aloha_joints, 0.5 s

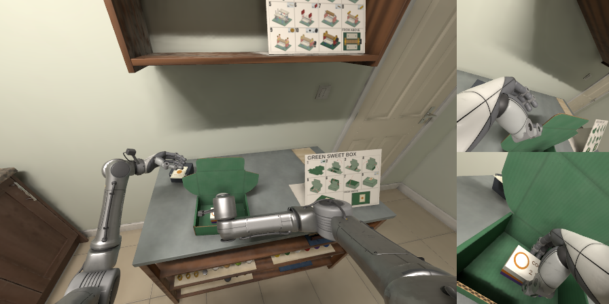R joints 51 26 -83 107 15 -85 95, 563 21 54, 0 0 -100, 100 3 0, 52, tips 13 15 134, 25 83 135, 7 84 135, -11 84 131. L joints 23 19 9 111 65 -77 53, 657 189 282, -2 -95 -32, -99 -3 14, 34, tips 14 -25 134, 24 -75 136, 7 -75 135, -12 -77 132. Torso joints 801. Base. Camera 144 -2 716, 81 -2 -59, -3 -100 0
[0.399, 0.330, 0.160, 1.939, 1.138, -1.343, 0.926, 0.33, 0.014, -0.025, 0.134, 0.024, -0.075, 0.136, 0.007, -0.075, 0.135, -0.012, -0.077, 0.132, 0.889, 0.447, -1.445, 1.865, 0.256, -1.490, 1.650, 0.50, 0.013, 0.015, 0.134, 0.025, 0.083, 0.135, 0.007, 0.084, 0.135, -0.011, 0.084, 0.131, 0.801, 0.000, 0.000, 0.000]

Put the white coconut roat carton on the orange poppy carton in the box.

[0.402, 0.319, 0.161, 1.935, 1.136, -1.331, 0.931, 0.32, 0.015, -0.025, 0.134, 0.024, -0.076, 0.135, 0.007, -0.075, 0.135, -0.012, -0.077, 0.132, 0.888, 0.448, -1.444, 1.865, 0.257, -1.487, 1.649, 0.36, 0.011, 0.027, 0.133, 0.025, 0.078, 0.135, 0.007, 0.080, 0.134, -0.012, 0.083, 0.131, 0.801, 0.000, 0.000, 0.000]
